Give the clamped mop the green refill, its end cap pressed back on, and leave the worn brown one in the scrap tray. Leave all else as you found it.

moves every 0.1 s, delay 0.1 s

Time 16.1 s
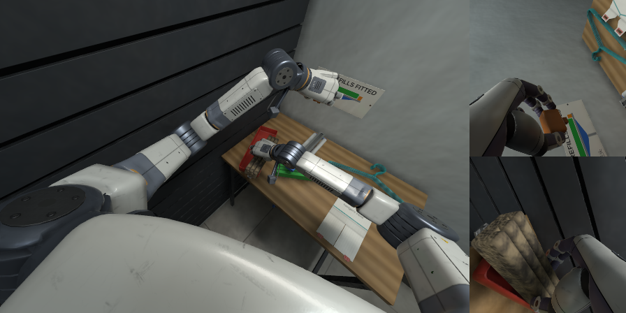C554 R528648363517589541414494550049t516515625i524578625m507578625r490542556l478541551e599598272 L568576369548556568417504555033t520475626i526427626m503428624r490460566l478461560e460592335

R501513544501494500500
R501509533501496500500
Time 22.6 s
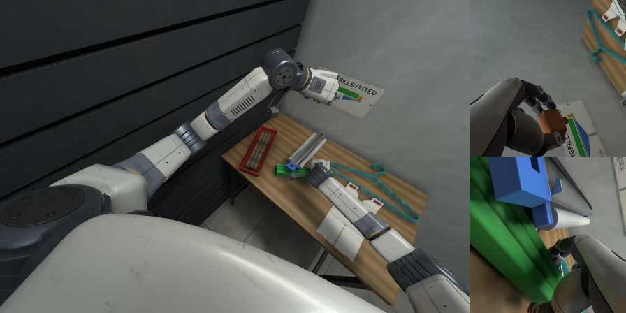C554 R599669348550586498517493598060t516509625i522584626m505584626r490540566l478539560e603611250 L568576369548556568417504555033t520475626i526427626m503428624r490460566l478461560e460592335

Rt503530496i500477496m500478493
Rt501511498i501476495m500478493
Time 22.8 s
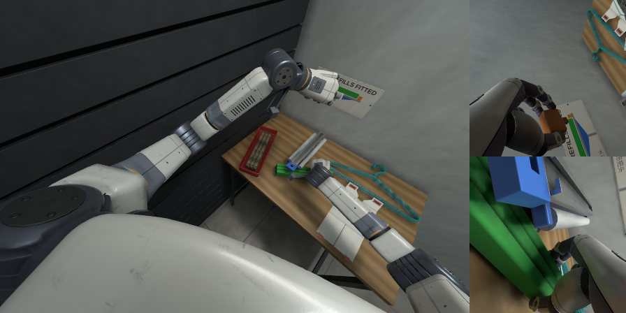C554 R599668348550586498517493598051t516514626i522580627m503580627r490540566l478539560e603611250 L568576369548556568417504555033t520475626i526427626m503428624r490460566l478461560e460592335

Rt502527498
Rt503542493i500481497m500483496
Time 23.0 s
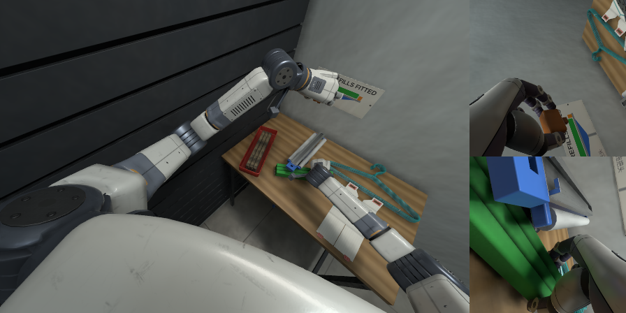C554 R599668348550586498517493598050t518508626i523573626m503574625r490540566l478539560e603611250 L568576369548556568417504555033t520475626i526427626m503428624r490460566l478461560e460592335

Rt503547493i499486498m501488497
Rt504545492i499486497
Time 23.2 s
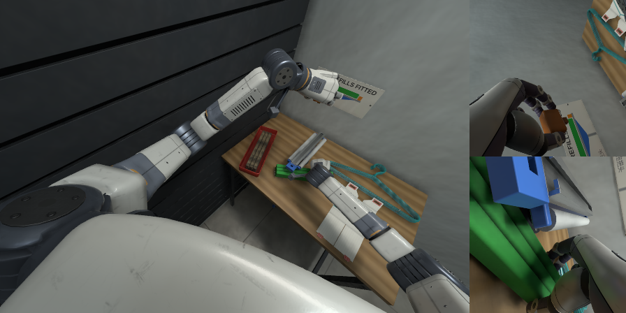C554 R599668348550586497517493598050t517509627i524574626m503574626r490540566l478539560e603611250 L568576369548556568417504555033t520475626i526427626m503428624r490460566l478461560e460592335

Rt503542492i498483496m501485495
Rm500483494
Rt504540492i498481496
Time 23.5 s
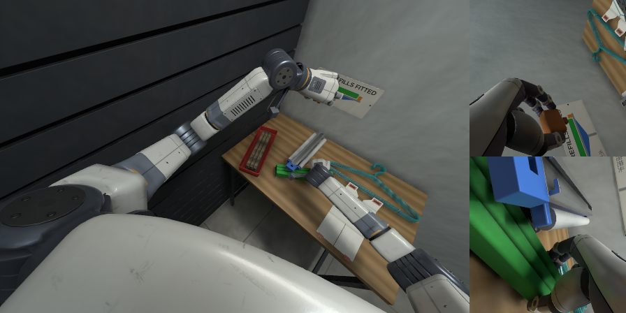C554 R599668348550586497517493598050t517511627i524576627m504576626r490540566l478539560e604611250 L568576369548556568417504555033t520475626i526427626m503428624r490460566l478461560e460592335

R501501501
R501497500501500504500
